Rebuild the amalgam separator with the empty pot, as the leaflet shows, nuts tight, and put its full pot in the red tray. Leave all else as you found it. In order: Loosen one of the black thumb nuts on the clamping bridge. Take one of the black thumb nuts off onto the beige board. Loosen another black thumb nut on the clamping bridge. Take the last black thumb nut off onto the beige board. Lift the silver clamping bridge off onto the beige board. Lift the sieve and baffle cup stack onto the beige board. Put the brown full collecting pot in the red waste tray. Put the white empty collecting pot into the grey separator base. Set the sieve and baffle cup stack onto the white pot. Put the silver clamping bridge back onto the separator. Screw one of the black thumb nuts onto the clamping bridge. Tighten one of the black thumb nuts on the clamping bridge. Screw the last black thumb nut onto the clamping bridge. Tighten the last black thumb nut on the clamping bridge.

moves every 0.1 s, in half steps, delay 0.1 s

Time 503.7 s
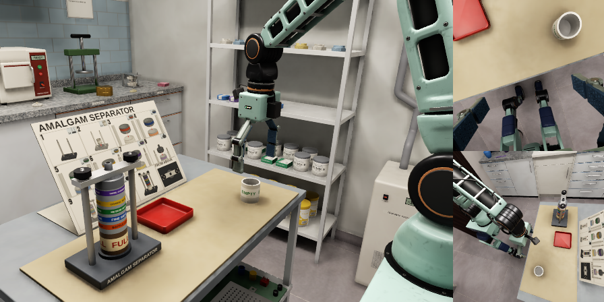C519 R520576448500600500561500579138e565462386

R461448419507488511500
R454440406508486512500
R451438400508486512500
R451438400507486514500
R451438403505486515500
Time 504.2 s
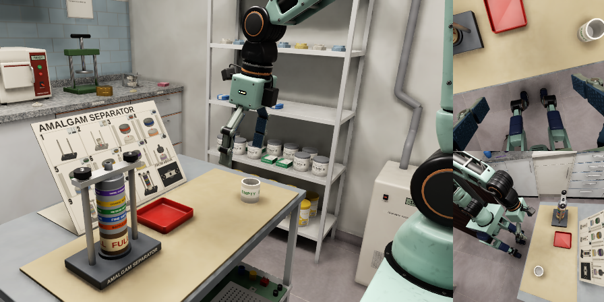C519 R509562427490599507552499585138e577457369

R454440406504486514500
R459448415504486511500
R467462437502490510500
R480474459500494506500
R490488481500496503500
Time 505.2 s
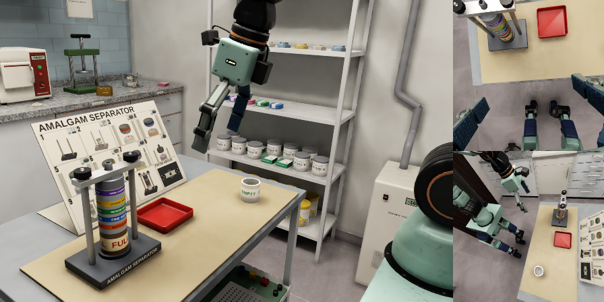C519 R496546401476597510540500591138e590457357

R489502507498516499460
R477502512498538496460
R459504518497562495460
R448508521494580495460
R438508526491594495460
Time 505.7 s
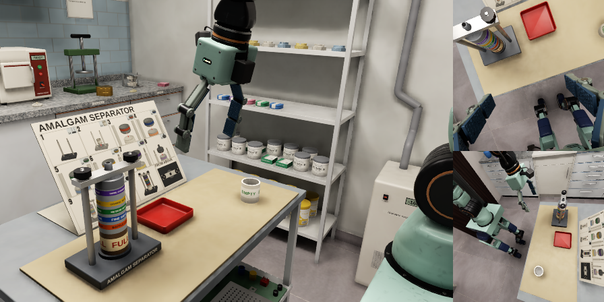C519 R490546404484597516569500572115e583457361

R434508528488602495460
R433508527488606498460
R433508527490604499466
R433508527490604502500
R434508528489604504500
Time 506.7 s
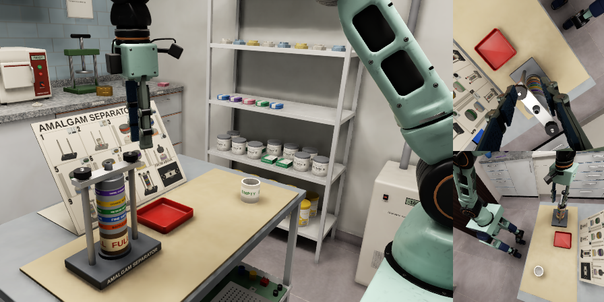C519 R455550419503600501546500411045e535475385

R472502511499544507500
R486500504502522504500
hold
hold
hold
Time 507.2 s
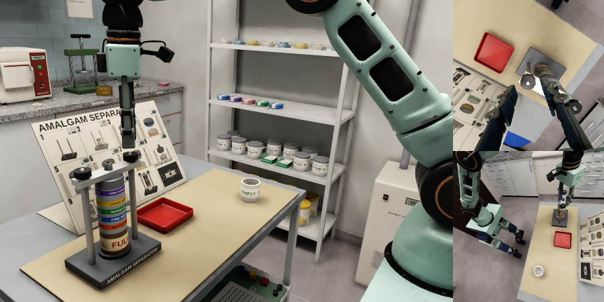C519 R450551421500600500519500402045e530479386

R502518501
R500538503
R500544503
R500538500
R501522498
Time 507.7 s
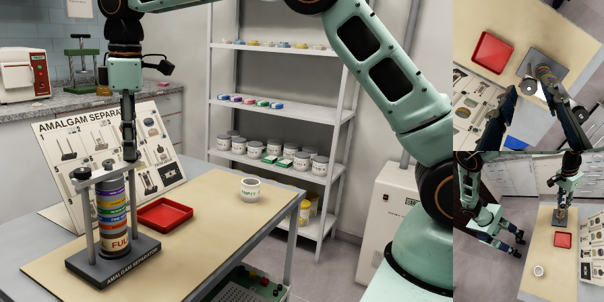C519 R450558421500600501520500402045e530480386

hold
R500500500
R500500500499500502478
hold
R500500500
hold
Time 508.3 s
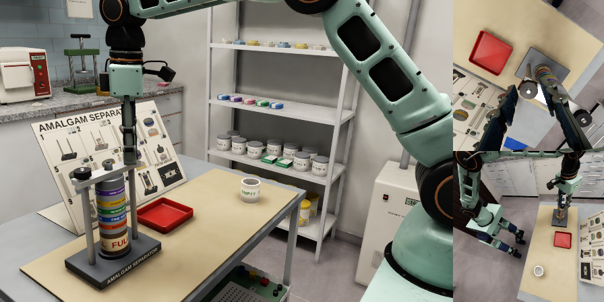C519 R450560421499600500520500402038e530480386

hold
hold
hold
hold
R498500499501450498490
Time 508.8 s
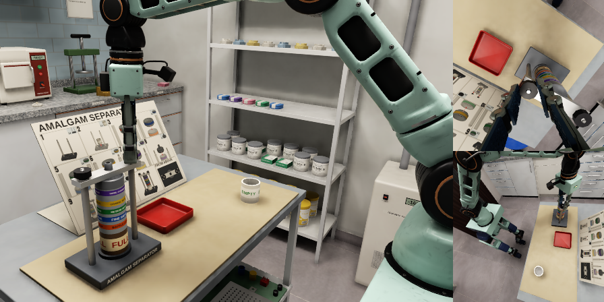C519 R450560421499600500520500402031e530480386

R498500499501400498500
R500500500500378500500
R500500500500378500500
R498500499502380501500e511502525
R500500497502380501500
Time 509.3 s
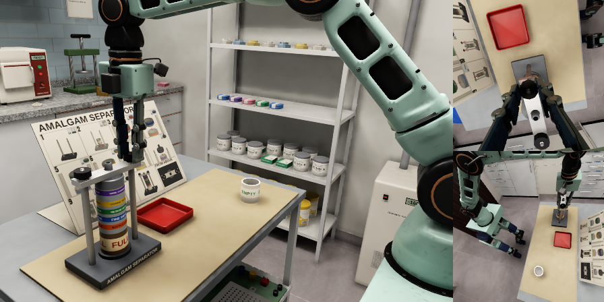C519 R450560421500600500590500457030e531480390

R500500497500380500500
R501500498500380500500
R501500498500380500500
R501500498500380500500
R503500497500380500500
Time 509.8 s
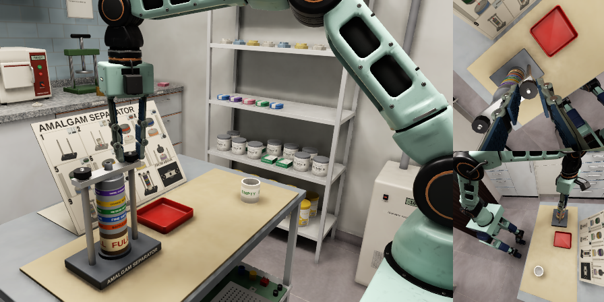C519 R449560421500600500578500563030e533481395

R503500497500380500500
R503500497500380500500e509508526
R503500497500380500500
R504500498502378501500
R503500500502380501500
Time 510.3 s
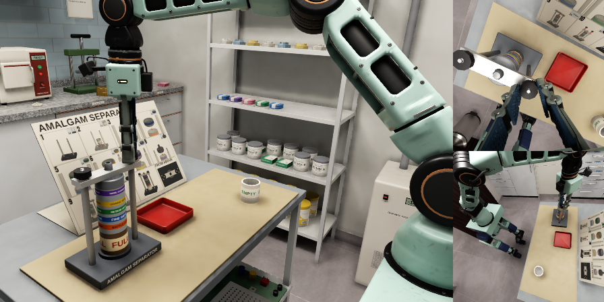C519 R449559421500600500478500597030e535483402

R503500500503378500500
R501500498503380500500e505512525
R501500498503380500500
R503500500502378501500
R503500500502380501500
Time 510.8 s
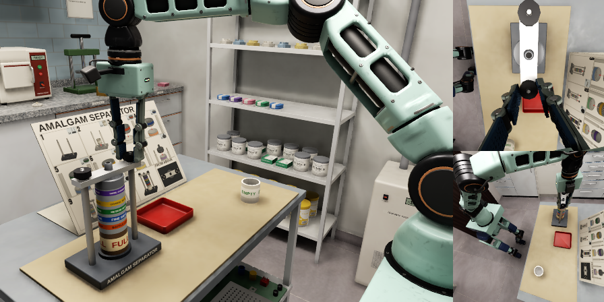C519 R450559421500600500402500521030e536487408

R501500498502380501500
R501500498500380503500
R500500500499388502510e505520525
R500500500499428502508
hold
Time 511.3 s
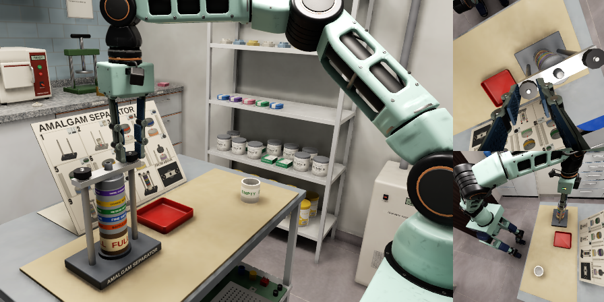C519 R450559421500600500433500426035e537490413

R500500500500496500500
R500500500500508500500
R500502500500550500500
R500500500500596500500
R498498499500616500500
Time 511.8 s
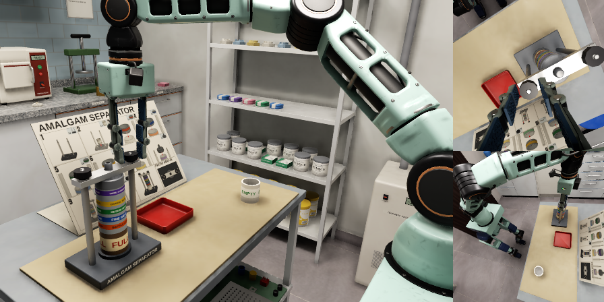C519 R450560421500600500420500441039e537490413

R500500500500620500500
R502500501499622502500e500486484
R500500500499622502500
R500500500498620499500
R498500499498620499500
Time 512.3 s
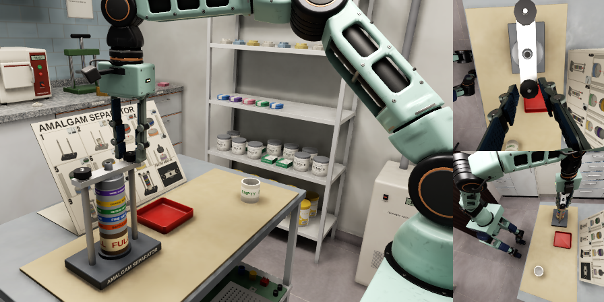C519 R450559421500600500412500547039e537486407

R499500502500620500500
R502500501500620500500
R500500500497620500500
R500498500499620502500
R500500500500620500500e496494483
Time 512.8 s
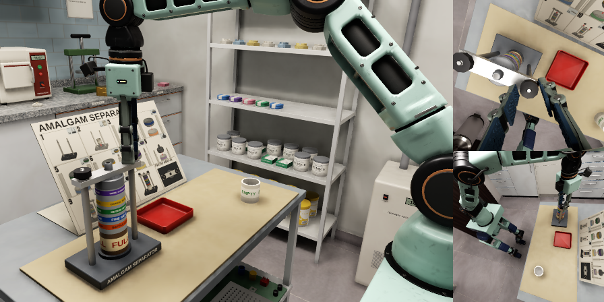C519 R450559421500600500504500600039e535483401

R500500500498620499500
R500500503498620499500
R500500500500620500500
R500500497500620500500
R500500500499620502500
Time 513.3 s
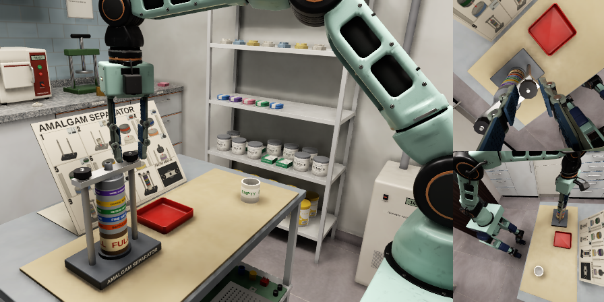C519 R450559421500600500592500540039e533481395

R499498502499620502500
R500498500500620500500
R500500500498620499500
R500502500499622502500e496496486
R502502501500620500500
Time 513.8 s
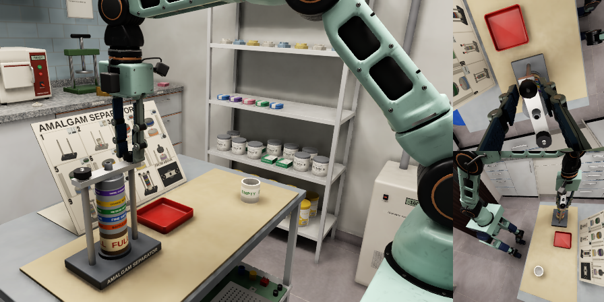C519 R450559421500600500576500435039e531480389

R500500500500612500488
R498500499500570500500
R500500500500526500500
hold
hold
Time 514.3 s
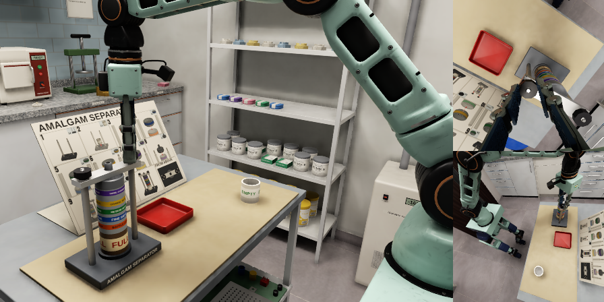C519 R449559421500600500520500402030e530480386

R502500501500500500496
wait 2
R502500501500450500500
R503500500500400500500
R500500500500380500500
R500500500501380498500
R500500500501378498500
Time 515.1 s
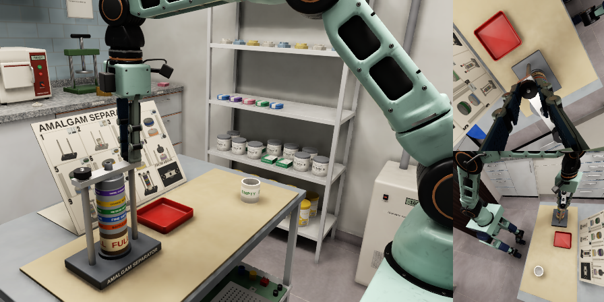C519 R450559421500600500570500429029e531480389

R501500498500378500500
R501500498500378500500e512502526
R501500498500380500500
R501500498500378500500
R501500498500380500500
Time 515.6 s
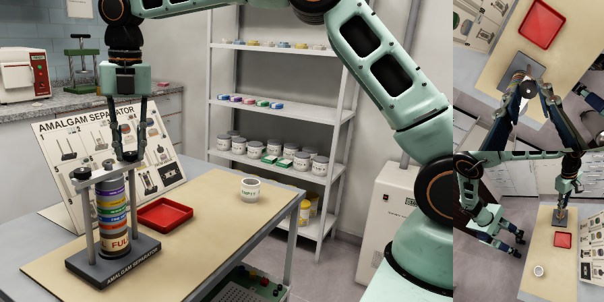C519 R450559421500600500594500533029e533481395

R501500498500380500500
R501500498500380500500
R501500498500380500500
R501500498502380501500
R501500498502378501500e509510526
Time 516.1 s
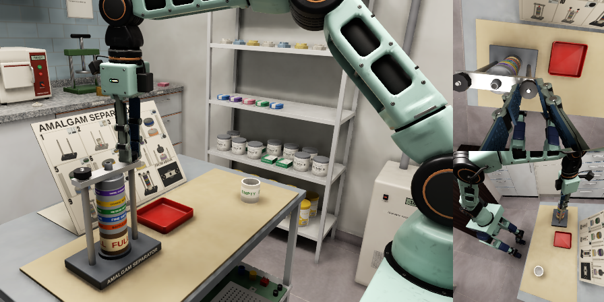C519 R450559421500600500512500599029e534483400

R501500498501378498500
R501500498501378498500
R501500498500380500500
R501500498500378500500
R501500498502380501500
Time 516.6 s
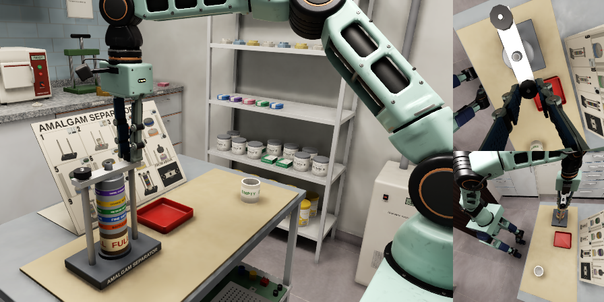C519 R450559421500600500415500553029e536486406

R501500498502380501500e506516526
R501500498500378500500
R501500498500378500500
R501500498500386500510
R501500498500430500500
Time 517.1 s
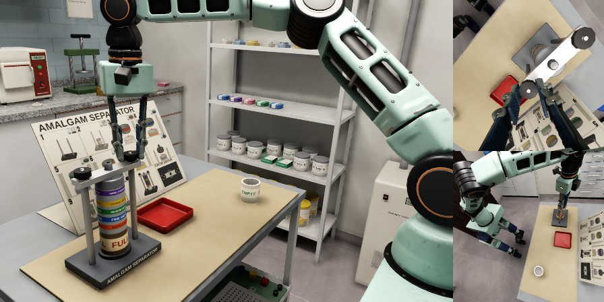C519 R450559421500600500416500446029e537490412

R501500498500474500500
hold
R500500500500508500500
R500500500500552500500
R498500499500596500500
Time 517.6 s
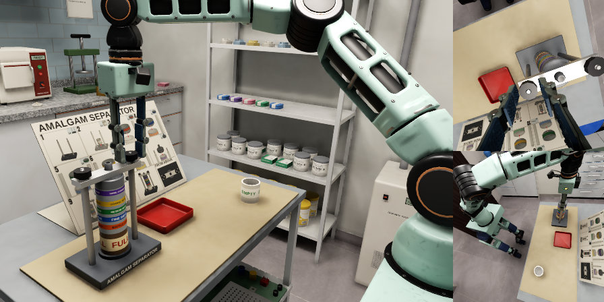C519 R450559421500600500435500424039e537491413

R498500499497616500500e497486485
R499500502497620500500
R500500503500620500500
R500500500500620500500
R501498498500620500500
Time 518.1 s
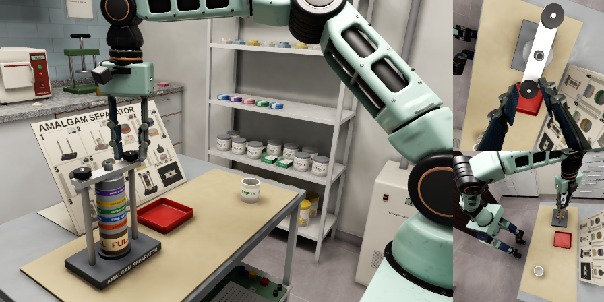C519 R450559421500600500401500515039e536487408

R500500500498620499500e496492483
R498500499497618500500
R500502503500620500500
R500498500500622500500
R498498499500620500500
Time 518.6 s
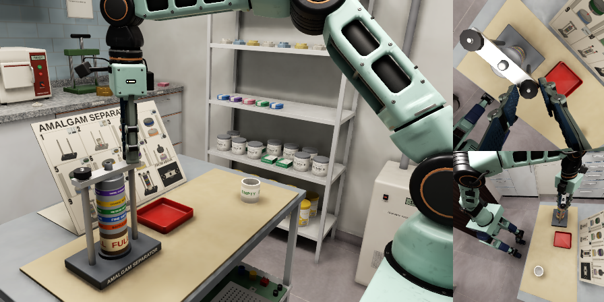C519 R450559421500600500471500596039e535483403

R500500500498620499500
R502500501497620500500
R502500501499620502500
R500500500500620500500e496496483
R498500499500620500500
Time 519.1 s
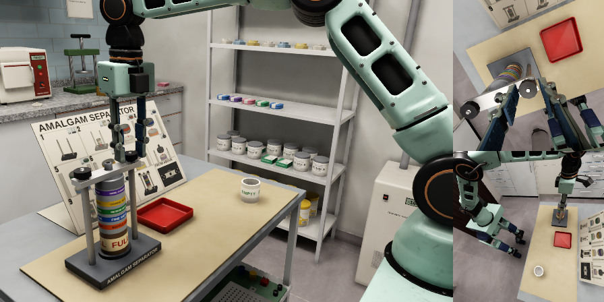C519 R450559421500600500574501568039e534481396

R499500502500622500500
R502498501500620500500
R500500500497620500500
R500500500497622500500
R500500500500622500500
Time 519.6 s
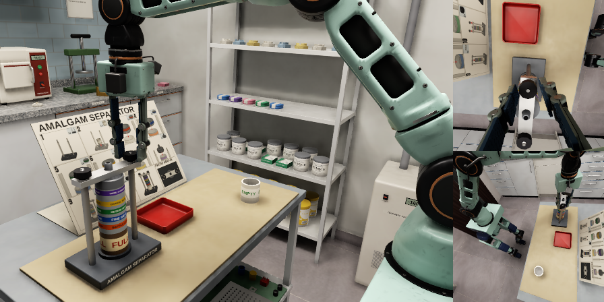C519 R450559421500600500593500463039e532480391

R500500500500618500500
R500500500500610500488
R500500500500572500500
hold
R500500500500504500500
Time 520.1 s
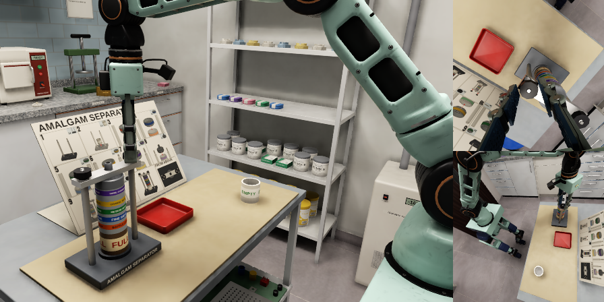C519 R450559421500600500522500402033e530480386

hold
hold
R500500500500450500495e507500516
R500500500500400500500
R500500500500382500500
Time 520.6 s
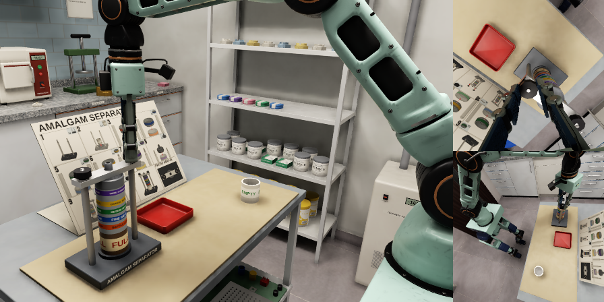C519 R450559421500600500544500410030e530480387

R500500500500380500500
R500500500500378500500
R500500500502380501500
R501500498502380501500
R501500498500378500500
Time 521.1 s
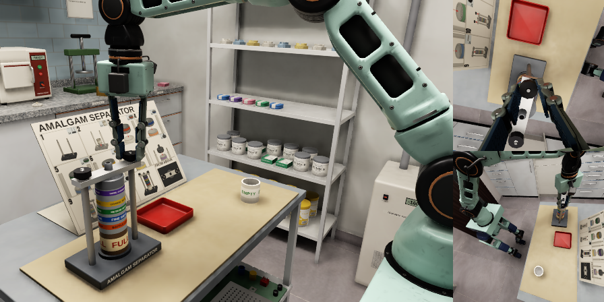C519 R450559421500600500600500500030e532480392

R501502498500378500500
R501502498500380500500e509508526
R501502498501378498500
R501502498501380498500
R501502498501380498500
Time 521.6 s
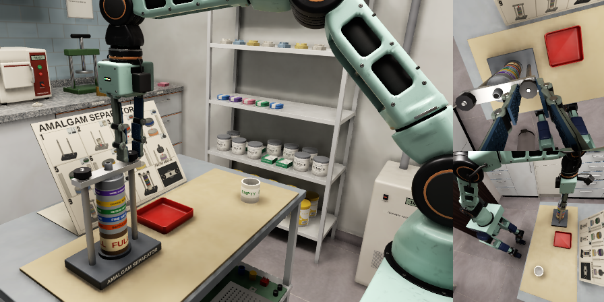C519 R450559421500600500543500590030e534482398

R501502498501378498500
R501502498500380500500
R501502498500378500500e508512528
R501502498502380501500
R501502498502380501500
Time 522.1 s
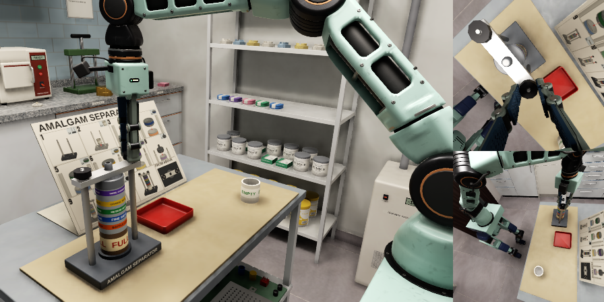C519 R450559421500600500437500578030e535484404

R501502498500378500500
R501500498500378500500
R501500498500380500500
R501500498502380501500e502518525
R501500498502382501500
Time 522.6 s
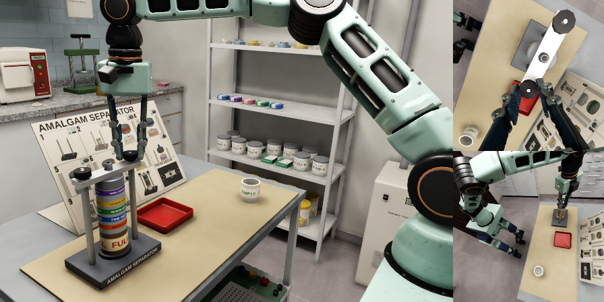C519 R450559421500600500403500477030e536488410

R501500498500388500510
R501500498500428500509
R501502498500474500500
R500500500
R499500502500508500500
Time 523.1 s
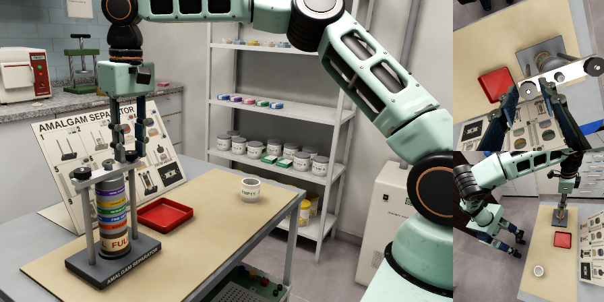C519 R450559421500600500437500423039e537491414

R499500502500550500500
R500500500500596500500
R500500497498616499500e497486482
R500500500498620499500
R499500502500622500500
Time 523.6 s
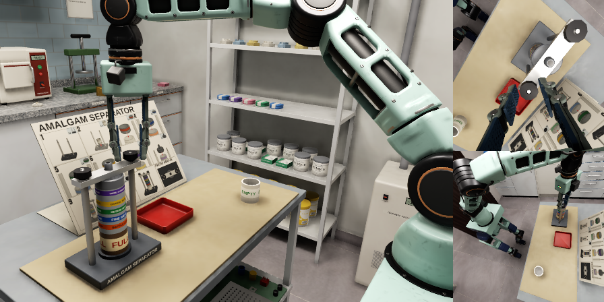C519 R450559421500600500402500481039e537488411

R500500500500620500500
R500498500499620502500
R502500501499620502500e499488483
R500500500498622499500
R500500500498620499500
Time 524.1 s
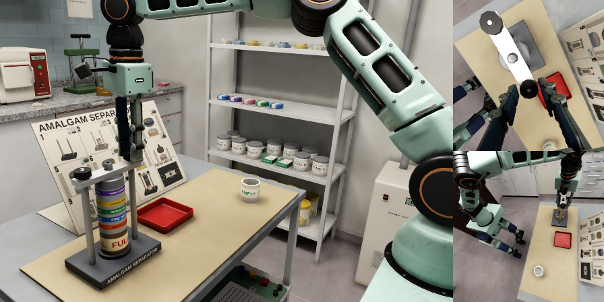C519 R450559421499600500440500580039e536484405

R498500499500622500500
R500498500500622500500
R500500500500620500500
R499500502499620502500
R500500500499620502500
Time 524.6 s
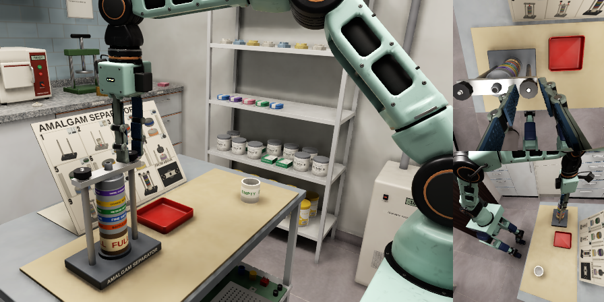C519 R450559421500600500547500588039e534482398

R502500501498620499500e496496486
R500500500498622499500
R500500500500614500488
R500500500500570500500
hold
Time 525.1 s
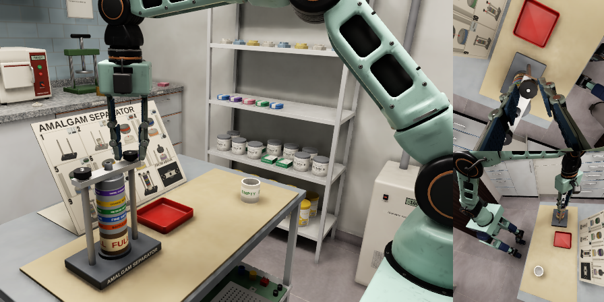C519 R450559421500600500600500502033e532480393

hold
hold
R502500501500500500494
hold
hold
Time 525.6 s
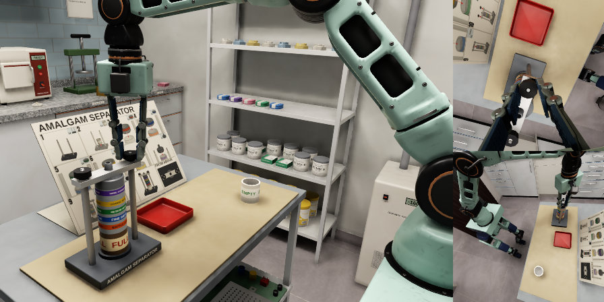C519 R450559421500600500600500498030e532480393

R502500501500474500500
R500500500500430500500
R500500500502398501500
R500500500502388501500
R500500500500388500500
